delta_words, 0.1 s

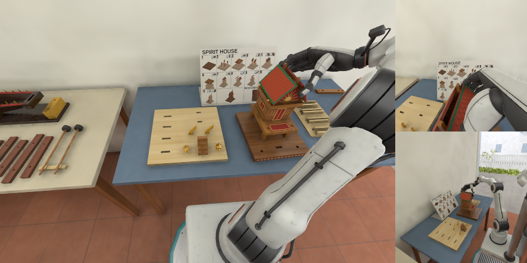R 358 357 561, -71 70 -8, -13 -2 99, 136, tips 23 -32 167, 32 133 176, 5 128 178, -21 133 173, -41 158 139. Base. Head -4 51. Camera 615, 0 78 63, 100 0 0

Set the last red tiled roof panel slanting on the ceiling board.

R right 1 down 1 tipaway 0 close 10t499502501i500497500m500498500r500497500l501501499 B500500500
